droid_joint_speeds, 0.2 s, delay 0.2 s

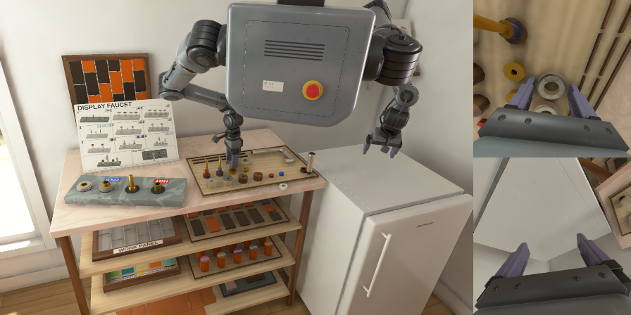R joints 107 -7 146 127 44 -41 162, 389 -359 188, 47 0 -88, 0 100 0, 94. L joints 44 41 -75 84 -66 -31 65, 418 250 26, 0 0 -100, 84 54 0, 65. Torso joints 616. Base. Camera -861 -42 766, 86 18 -48, 23 -97 4

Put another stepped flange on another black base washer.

[0.00, 0.00, 0.00, 0.00, 0.00, 0.00, 0.00, 0.00, 0.00, -0.01, 0.00, -0.01, 0.00, 0.00, 0.00, 0.73, 0.000, 0.000, 0.000, 0.00]
